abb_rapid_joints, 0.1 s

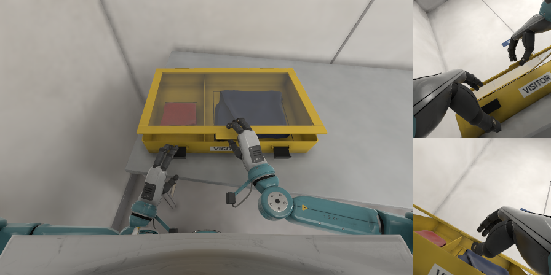R joints 22 40 -76 119 -69 -60 110, 418 -73 145, 75 34 -57, 61 -1 79, 27, tips 15 26 124, 21 68 125, 4 68 126. L joints 25 43 -97 110 -84 -76 126, 349 97 83, 77 -34 -53, -57 0 -82, 88, tips 15 5 124, 21 -99 125, 4 -98 126. Torso joints 361. Base. Head 0 58. Camera 120 0 603, 53 0 -85, 0 -100 0
T_ROB_R: MoveAbsJ [22.4,40.3,-76.3,119.4,-68.5,-60.5,109.5], vmax, fine, tool0;
T_ROB_R: g_MoveTo 27.4;
T_ROB_R: Set_thumb [15.1,26.1,124.1];
T_ROB_R: Set_index [21.1,68.5,125.1];
T_ROB_R: Set_middle [4.0,68.5,125.5];
T_ROB_L: MoveAbsJ [24.6,42.6,-96.6,110.3,-84.3,-75.7,126.0], vmax, fine, tool0;
T_ROB_L: g_MoveTo 88.2;
T_ROB_L: Set_thumb [15.0,4.6,124.1];
T_ROB_L: Set_index [21.3,-98.9,125.4];
T_ROB_L: Set_middle [4.0,-98.2,125.5];
Set_torso [361.0];
Set_base [0.0,0.0,0.0];
Set_head [0.0,58.0];

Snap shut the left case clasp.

T_ROB_R: MoveAbsJ [21.5,39.6,-76.8,116.9,-71.9,-60.4,112.2], vmax, fine, tool0;
T_ROB_R: g_MoveTo 25.7;
T_ROB_R: Set_thumb [16.4,28.4,123.4];
T_ROB_R: Set_middle [4.0,67.6,124.7];
T_ROB_L: MoveAbsJ [24.8,41.8,-96.4,109.0,-84.5,-75.4,126.9], vmax, fine, tool0;
T_ROB_L: Set_thumb [15.0,4.6,124.2];
T_ROB_L: Set_index [21.2,-98.4,125.5];
T_ROB_L: Set_middle [4.0,-98.0,125.5];
